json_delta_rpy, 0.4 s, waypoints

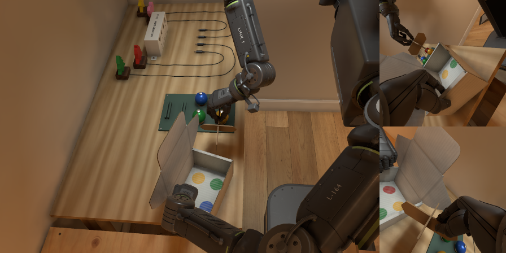R 419 -23 166, 7 -1 -100, 100 1 7, 0, tips 13 33 105, 21 43 106, 6 44 104, -8 36 47, -18 35 42. L 495 226 75, 25 -5 -97, 20 98 1, 0, tips 13 -30 105, 16 -46 106, 5 -37 57, -8 -34 51, -18 -33 46. Base. Camera 344 646 983, 15 -61 -78, -99 -12 -10

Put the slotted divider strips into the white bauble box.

{"right": {"position": {"x": -0.1, "y": 0.1, "z": 0.0}, "thumb": {"thumb_x": 3.3, "thumb_y": 16.3, "thumb_z": -6.1}, "index": {"index_x": -3.0, "index_y": -7.9, "index_z": -3.3}, "middle": {"middle_x": -1.7, "middle_y": -7.0, "middle_z": -4.4}, "ring": {"ring_x": -0.1, "ring_y": 0.1, "ring_z": -0.2}, "little": {"little_x": 0.3, "little_y": 0.0, "little_z": 0.0}}, "left": {"position": {"x": -21.1, "y": -51.0, "z": -0.2}, "rotation": {"roll": -0.1, "pitch": 0.1, "yaw": 8.7}, "thumb": {"thumb_x": 1.5, "thumb_y": -15.9, "thumb_z": -5.8}, "index": {"index_x": 0.2, "index_y": 15.1, "index_z": -7.0}, "middle": {"middle_x": 0.0, "middle_y": -0.1, "middle_z": -3.4}, "ring": {"ring_x": 0.0, "ring_y": -1.0, "ring_z": -2.7}, "little": {"little_x": -0.1, "little_y": -1.3, "little_z": -2.7}}, "base": {"forward": 0.2, "left": 0.1, "turn_left": 0.0}}
